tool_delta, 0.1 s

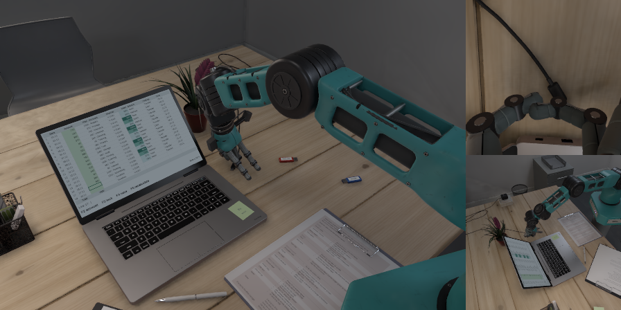R 0 661 801, 15 97 16, 72 0 -70, 0, tips 0 -8 111, 19 84 111, 0 -5 98, -19 85 109. Camera 676, 1 63 78, 100 -1 0

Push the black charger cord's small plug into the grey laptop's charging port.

R502502497504498483522t500488498i500503497m500524511r500501499
